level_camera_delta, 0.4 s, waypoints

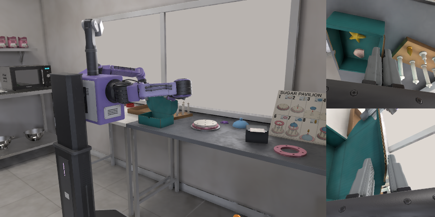R 19 283 1792, -37 20 91, 26 -91 31, 26. L -129 340 1961, 28 93 -23, 64 0 77, 6. Base. Camera 505, 0 21 98, 100 2 0

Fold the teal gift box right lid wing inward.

R525484460503473475500 L500500500500500500497 B500500500
